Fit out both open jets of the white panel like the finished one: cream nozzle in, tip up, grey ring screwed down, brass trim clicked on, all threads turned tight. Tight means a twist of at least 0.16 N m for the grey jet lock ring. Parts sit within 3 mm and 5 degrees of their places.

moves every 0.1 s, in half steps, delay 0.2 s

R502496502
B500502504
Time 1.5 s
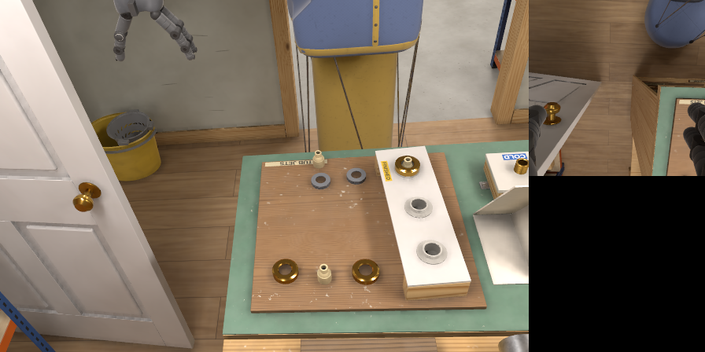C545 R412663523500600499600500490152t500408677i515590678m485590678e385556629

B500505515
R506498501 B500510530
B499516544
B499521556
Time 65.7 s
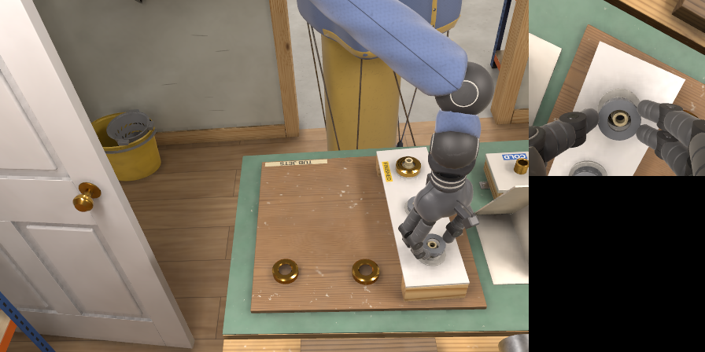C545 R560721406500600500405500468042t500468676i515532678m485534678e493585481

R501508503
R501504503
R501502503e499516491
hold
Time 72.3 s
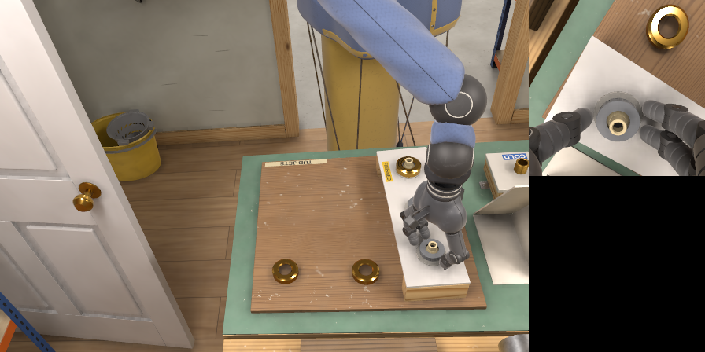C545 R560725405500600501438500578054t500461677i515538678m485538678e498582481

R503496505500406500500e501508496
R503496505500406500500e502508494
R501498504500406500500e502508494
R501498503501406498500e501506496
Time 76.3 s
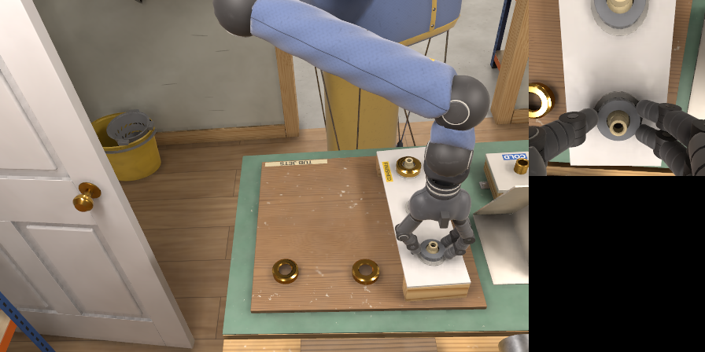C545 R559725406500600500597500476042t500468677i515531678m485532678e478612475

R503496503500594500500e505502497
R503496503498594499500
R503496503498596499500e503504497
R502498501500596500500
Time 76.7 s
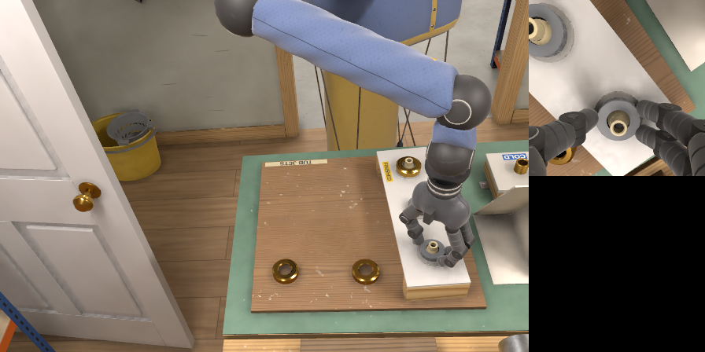C545 R560725406500600500551500414042t500468677i515531678m485532678e478612475

R502498501500594500500e508502496
R502498501500588500500
R501496503499556502500
hold
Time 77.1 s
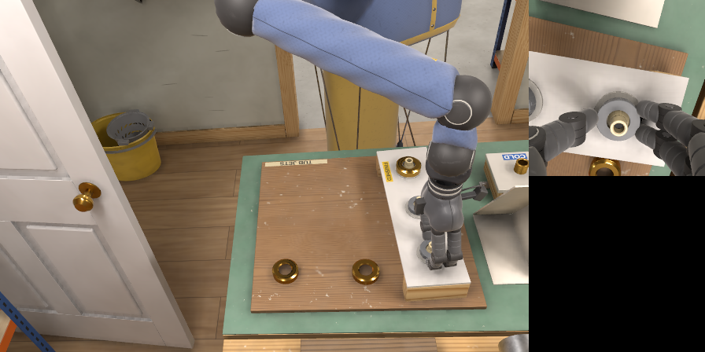C545 R560725406500600500493500400042t500468677i515531678m485532678e479612474

hold
R501496503
Rt500505499i500498500m500496499
Rt500502500i500499500m500499500e504494499
R501496503500496500500t500499500i500501500m500501500e508484503
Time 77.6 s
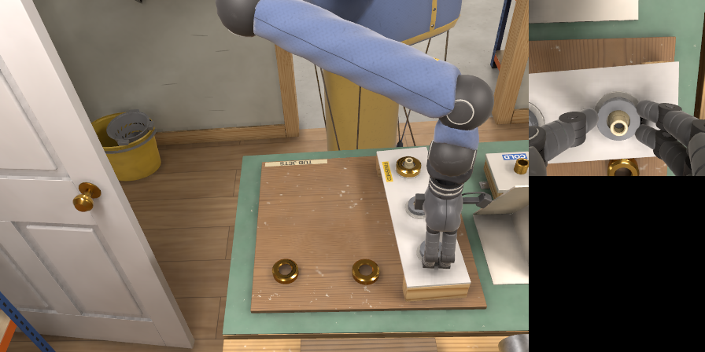C545 R560725406500600500485500401042t500468677i515531678m485532678e479612474

R501496503500486500500t500498500i500502500m500502500e512480502
R501496503500472500500t500497500i500503500m500504500
R501498504500444500500t500496500i500504500m500505500e502496501
R499496504500418500500t500495500i500505500
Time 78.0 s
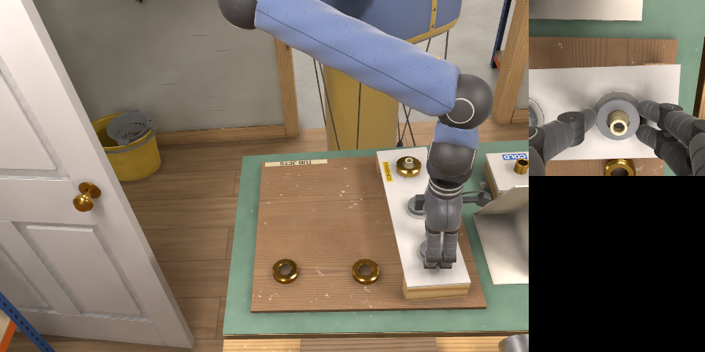C545 R560725406500600500501500400048t500464677i515534678m485535678e481608475

R499494504501406498500
R501494503501404498500e508486503
R499496504500402500500
R499498502500400500500
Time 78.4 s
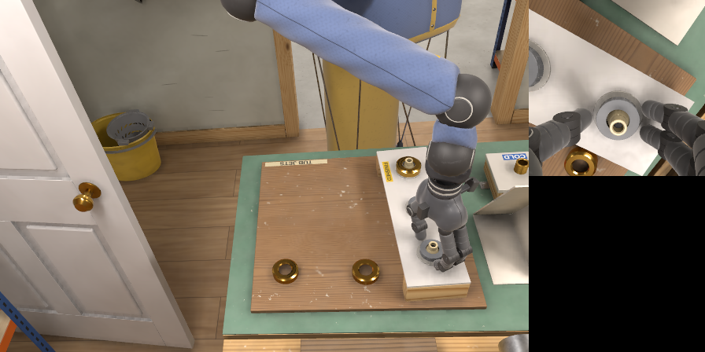C545 R560725406500600500557500418055t500460677i515538678m485538678e481604476

R499496502500398500500
R499496502500398500500e514482503
R499496502500398500500
R499498502500398500500
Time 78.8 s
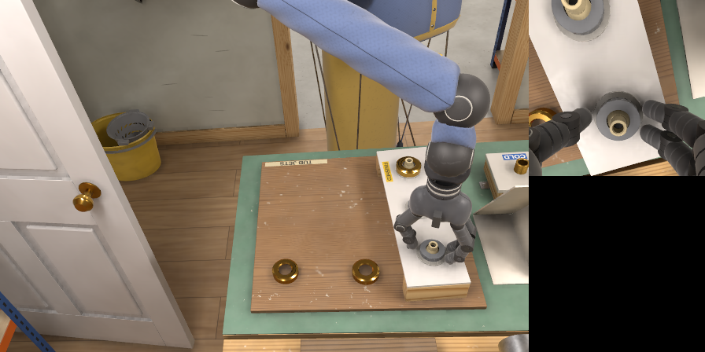C545 R560725406500600500598500480055t500460677i515538678m485538678e484598477

R502496501501400498500
R502496501501400498500e521482501
R500496500500398500500
R499496502500398500500
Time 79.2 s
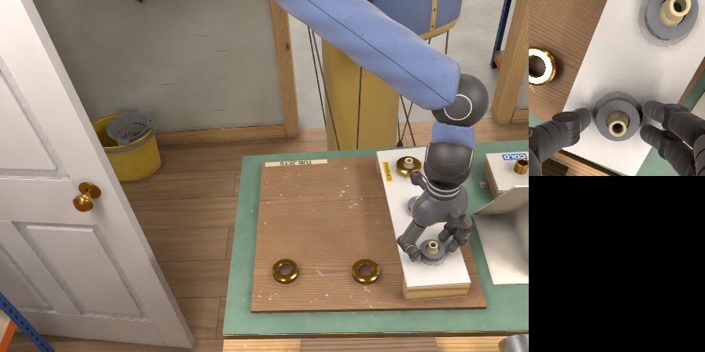C545 R559725406500600501580499560056t500460677i515538678m485538678e488592478

R501496503500398500500
R502496501500400500500e528478503
R502496501500400500500
R501496503501400498500
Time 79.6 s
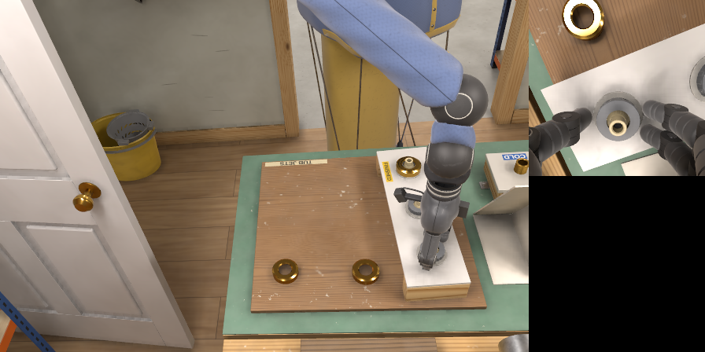C545 R559725405500600501526500597056t500460677i515538678m485538678e494586480

R503496503499402497500e519490500
R503496503498404499500e506506496
R503496503500404500500e502510494
R503496503500402500500e504510493
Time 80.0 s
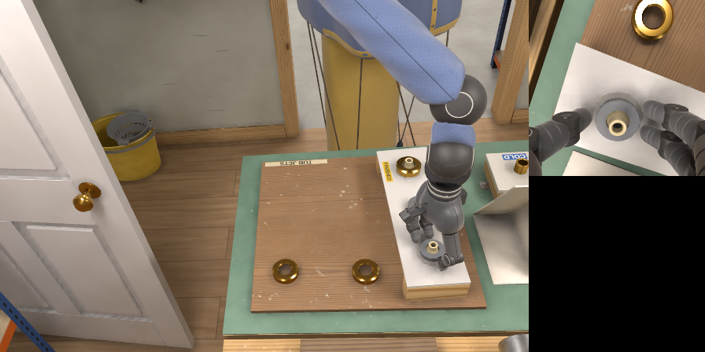C545 R560725405500600500454500589056t500460677i515538678m485538678e498582481

R503496503500402500500e503510492
R503496503500404500500e502510494
R503498503501404498500e504508495
R501498504501404498500e504508495
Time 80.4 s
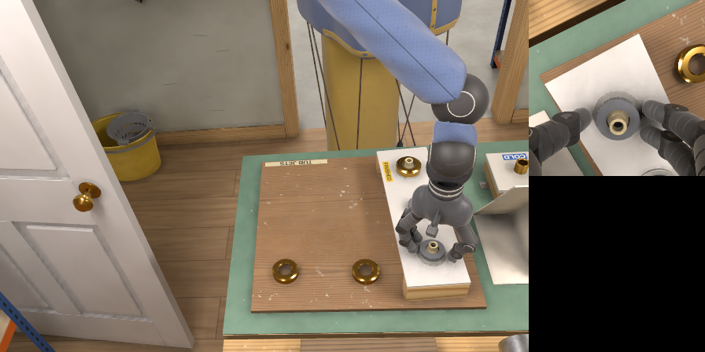C545 R560725405500600500404500528056t500460677i515538678m485538678e498582481

R501496504500404500500e502508494
R503496505500402500500e502508494
R503496503500402500500e504508495
R501496504500406500500e504508495
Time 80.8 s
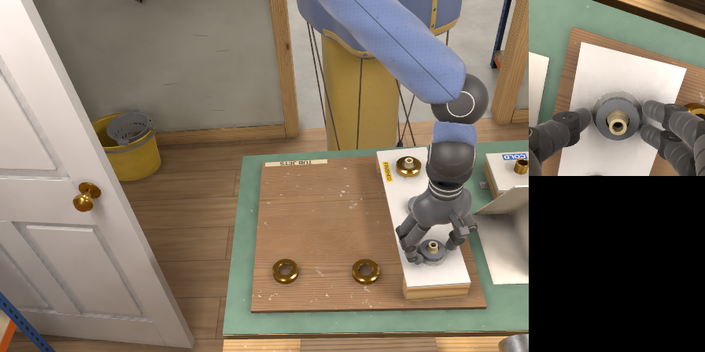C545 R560725406500600500406500465056t500460677i515538678m485538678e498582481

R501496504500436500500
R501496503500474500500
hold
hold
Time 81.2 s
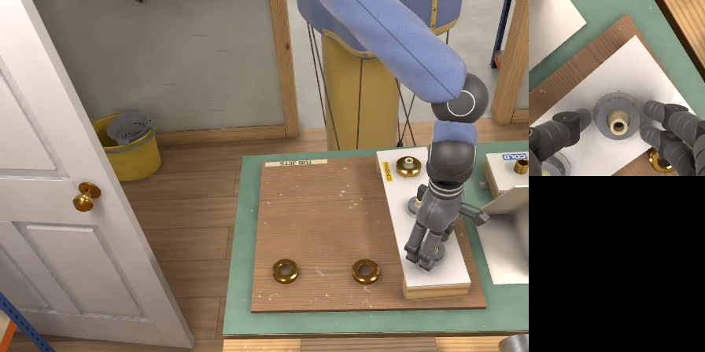C545 R560725406500600500432500426056t500460677i515538678m485538678e499581481

Rt500504500i500497500m500497500
Rt500506500i500495500m500494500
Rt500506500i500495500
Rt500507500i500495500m500494500
Rt500503500i500495500m500494500
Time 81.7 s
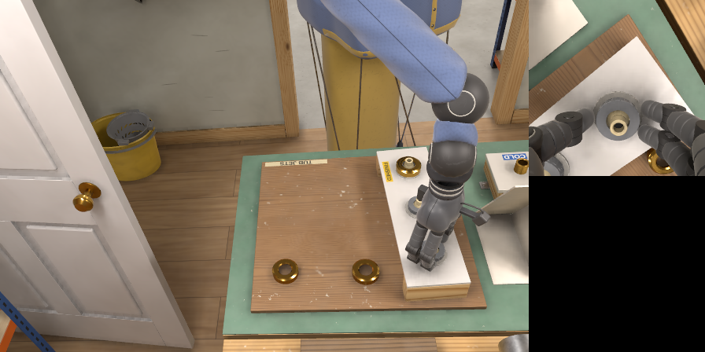C545 R560725406500600500432500427046t500465677i515534678m485534678e499581481

Rt500501499i500495500m500499499
Rt500504499i500499500m500497499
Rt500510497i500496498m500494498
Rt500516496i500492498m500490498
Rt500517495i500490497m500488497
hold
Rm500487497
R501496503500502500500
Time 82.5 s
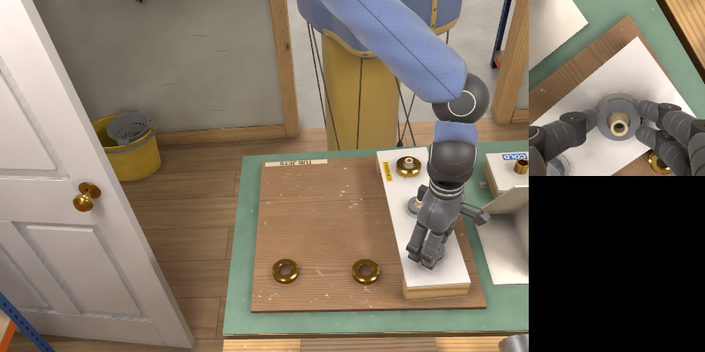C545 R561725406500600500432500427040t500468677i515530678m485532678e499581481

R501496503500534500500e485526489
R501496503500576500500e466550482
R499498502500600500500
R499496502499606502500e474546485
R499496502499604502500
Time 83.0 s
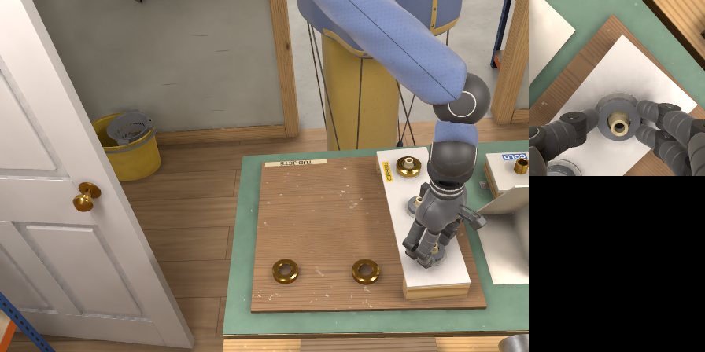C545 R561725406500600500410500456040t500469677i515531678m485532678e493588479

R501496503500602500500
R501496503500600500500e481542487
R499496502499600502500
R499496504499600502500
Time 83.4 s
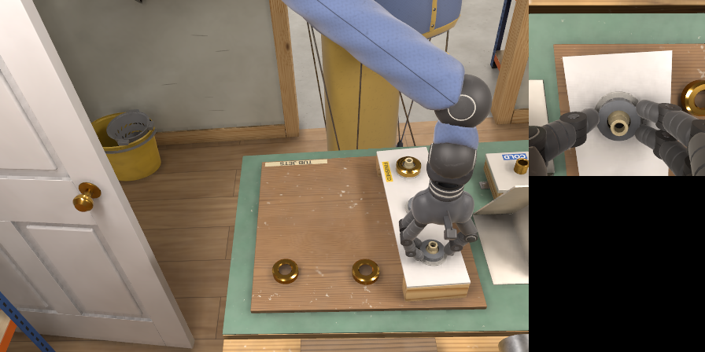C545 R560725405500600501408500540040t500469677i515531678m485532678e488595477

R501496504499600502500e486534491
R501496504500600500500
R499496504500600500500e486536491
R501496504499600502500
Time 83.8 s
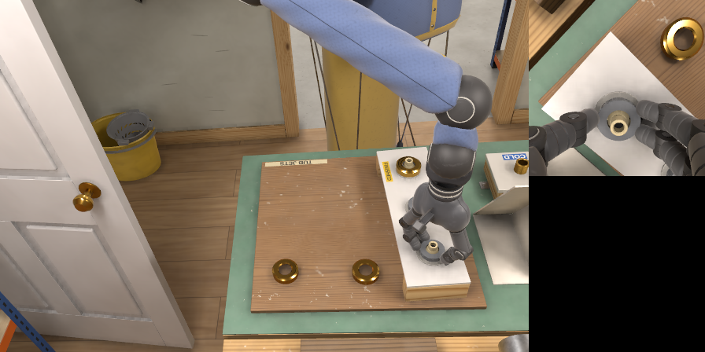C545 R560725405500600501452500588040t500469677i515531678m485532678e484601476

R501496504499600502500e492532491
R501496504499600502500
R501496504500602500500e490532492
R501496504500600500500
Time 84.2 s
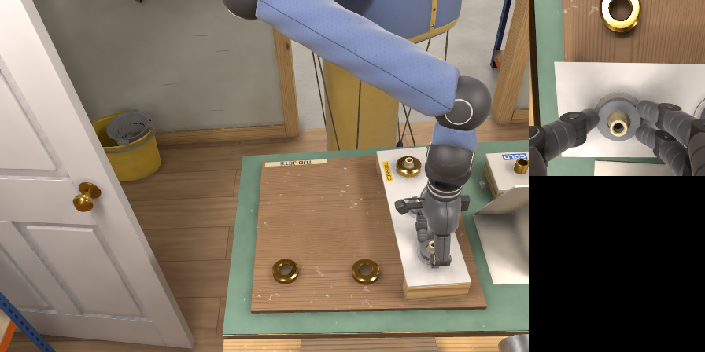C545 R559725405500600500524500597040t500469677i515531678m485532678e481606475

R501496504497598501500e494530494
R503496505499596502500
R503496505500596500500
R503496503500596500500
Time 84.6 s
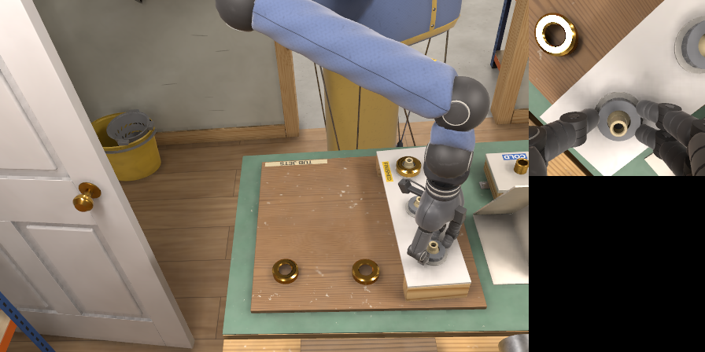C545 R559725406500600500588500548040t500469677i515530678m485532678e478612475

R503496503499596502500e506506496
R503496503499596502500e507496498
R503496503499582502500e511488499
R501496504500558500500e514476503
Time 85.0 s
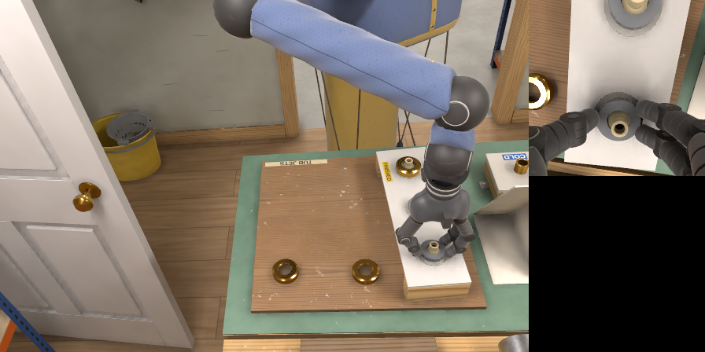C545 R559725406500600500598500479040t500469677i515530678m485532678e478612475

R501498503500544500500e520464505
R501498504500540500500e522464503
R501496504499540502500e524464504
R501496503499540502500
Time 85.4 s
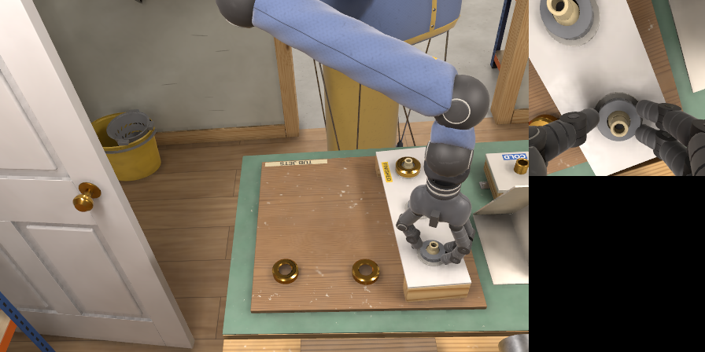C545 R560725406501600500585499447040t500469677i515530678m485532678e481605476

R501498503500540500500
R501498503500540500500e506506496
R501498503500532500500e513492498
R501498503500522500500
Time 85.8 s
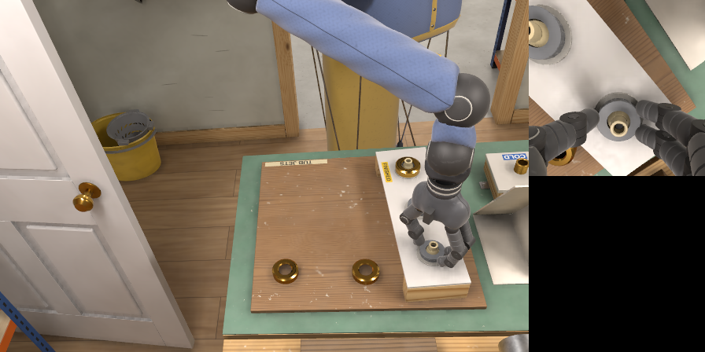C545 R560725406500600500566499424040t500469677i515530678m485532678e482602476

R501496503500500500500
R501496503500492500500
hold
hold
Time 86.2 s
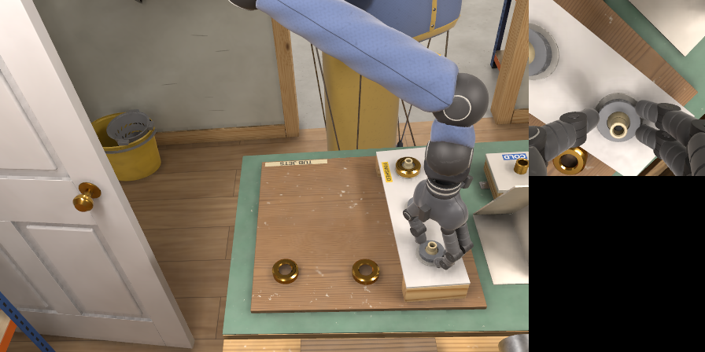C545 R560725406500600499559499419040t500469677i515530678m485532678e483600477

hold
R501496503500516500500e500516494
R501496503500530500500
R501496503500524500500
hold
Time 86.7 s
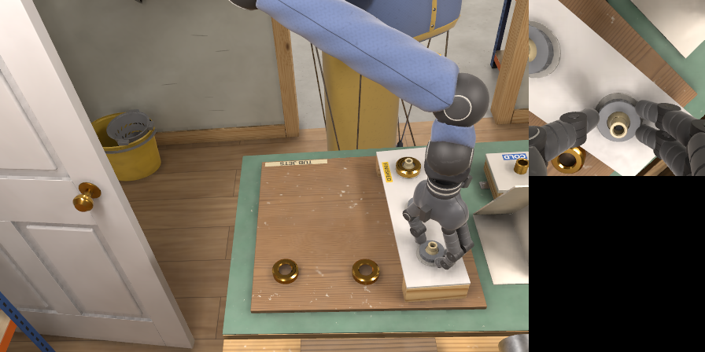C545 R560725406500600499553499415040t500469677i515530678m485533678e482602477

hold
Rt500511497i500493498m500489497
Rt500504499i500498499m500496499
Rt500499500i500501500m500501500
Rt500498500i500502500m500502500
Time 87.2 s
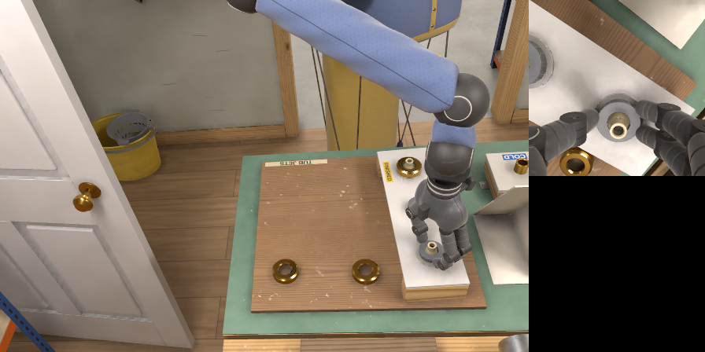C545 R560725406500600500547500412043t500467677i515531678m485534678e482602477

R501494503t500497500i500503500m500503500
Rt500496500i500504500m500504500
Rt500488500i500512500m500511500
Rm500508500
Rt500493500
hold
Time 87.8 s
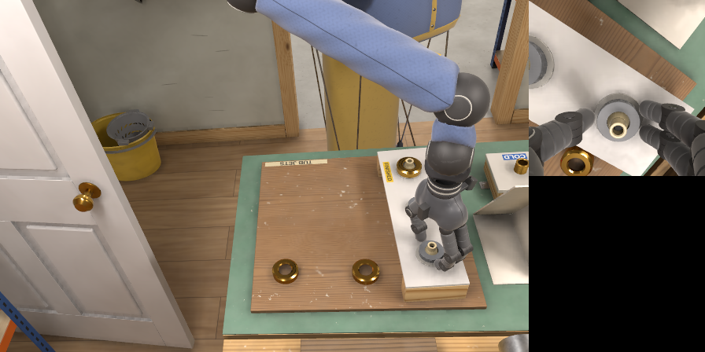C545 R560725406500600500547499411063t500457677i515541678m485543679e482602477

R501492504500490500500
R501484504500478500500
R501474503500462500500
R499468502500448500500
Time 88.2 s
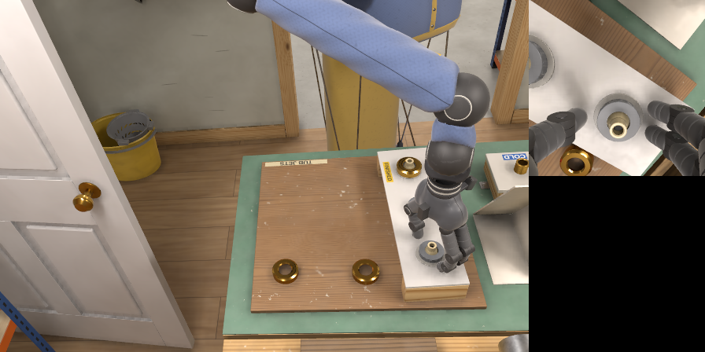C545 R560724406500600500551500414067t500455677i515544678m485544678e482600477

R495462503500442500500e504478508
R489458502500442500500e499478510
R476458502500442500500
R465462503500442500500
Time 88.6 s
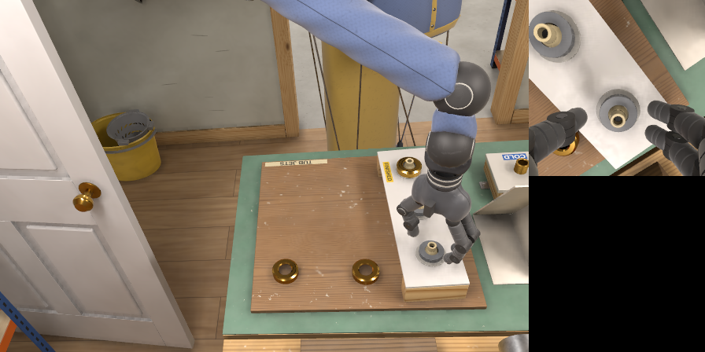C545 R558717406501600500583499444067t500455677i515544678m485544678e482594480

R454474504500442500500
R451488502500440500500
R449500502500440500500
R449508502500442500500
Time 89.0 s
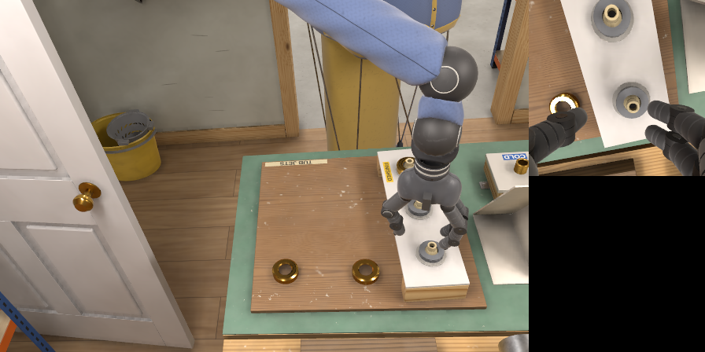C545 R550712406501600499598499479067t500455677i515544678m485544678e478588484

R451514502499442502500e481504506
R454520504499442502500
R459528503500440500500
R463532504500440500500
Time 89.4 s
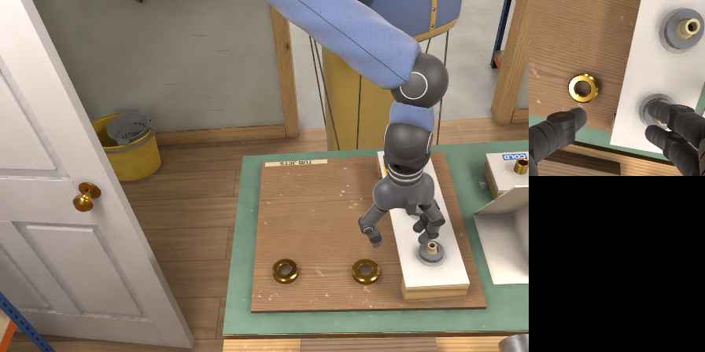C545 R539715406501600500597499523067t500455677i515544678m485544678e473587487

R467534504500442500500
R472532503500442500500
R476528502500442500500
R482524502498442499500
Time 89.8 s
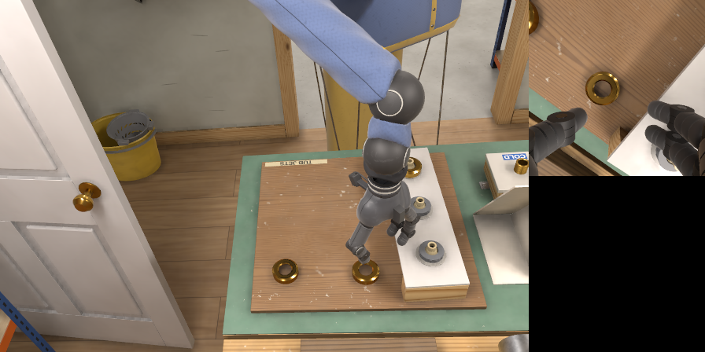C545 R531722406501600501578499562067t500455677i515544678m485544678e471587488

R486520504498442499500
R488518504500442500500e511504493
R490512503499450502500e511504493
R493508502498464499500e508504494
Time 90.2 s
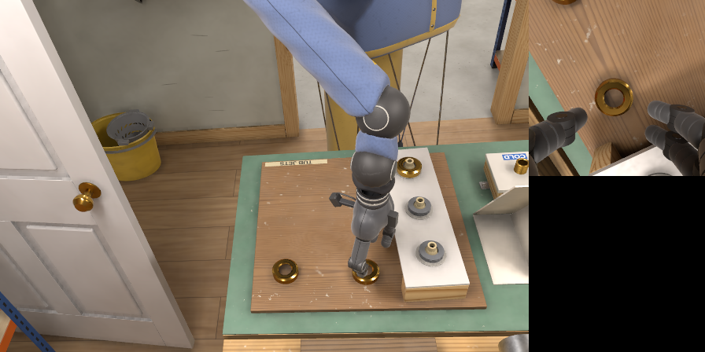C545 R527729406501600501539499592067t500455677i515544678m485544678e473586488

R497502503500480500500e506504496
R499498504
hold
hold
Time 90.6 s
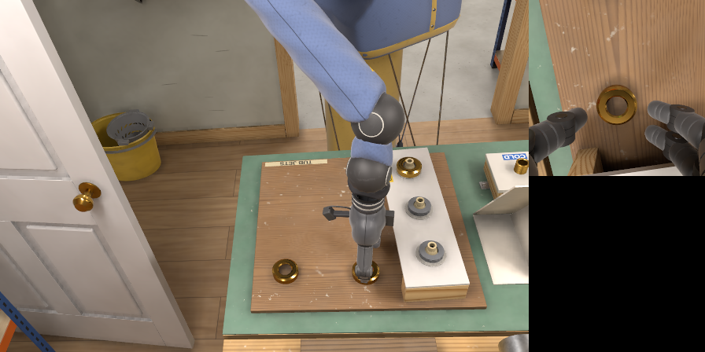C545 R526730406500600501522499598067t500455677i515544678m485544678e474586488

R499516502498500499500
R497534501
R497540501
R497534501
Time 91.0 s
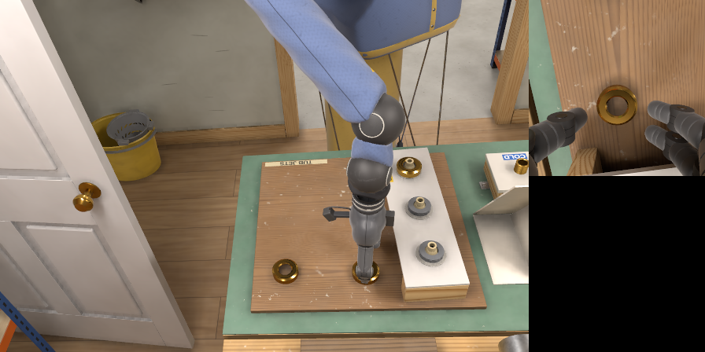C545 R526733406501600500522500598067t500455677i515544678m485544678e474588486

R501524503497500501500
R501514504
R503504505
R501500503
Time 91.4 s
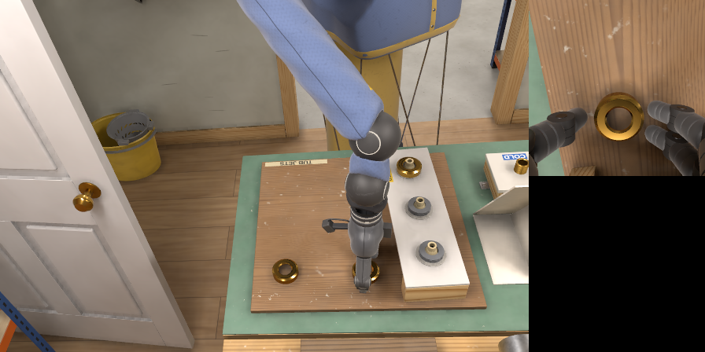C545 R525741406500600500522500598067t500455677i515544678m485544678e474591485

hold
hold
R499496502t500504500i500496501m500495500
Rt500505500
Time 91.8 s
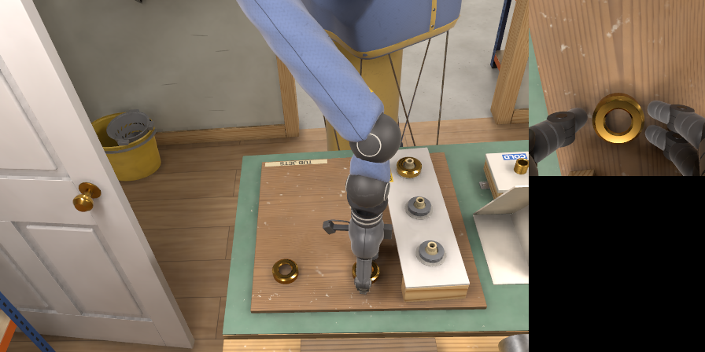C545 R525741406500600499522501598067t500455677i515544678m485545678e474592484

R499496502t500505500i500495501m500495500
Rt500506500i500495500m500494500
Rt500506500i500494500m500494500
Rt500506500i500494500m500494500
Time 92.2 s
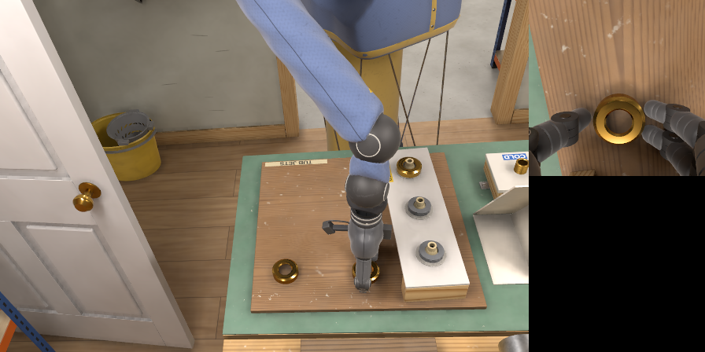C545 R525741406500600499522501598056t500461677i515539679m485539679e474592485

Rt500500499i500499500m500499500
Rt500504499i500497499m500497499
Rt500507498i500495498m500495498
Rt500509498m500494498
Ri500495499
hold
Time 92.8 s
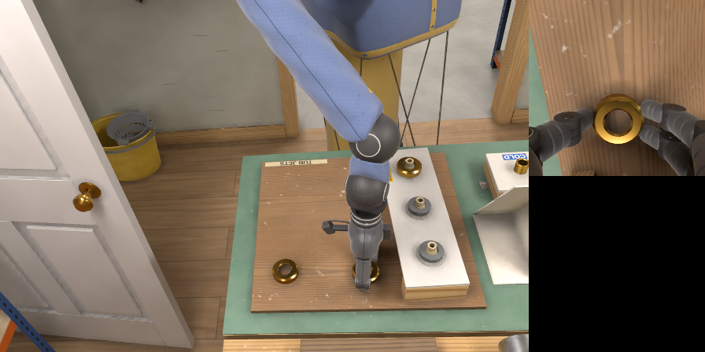C545 R525741406500600499522501598051t500463677i515535678m485537678e474592484

R501492503
R501478503500508500500
R501460503500516500500
R504436506500526500500
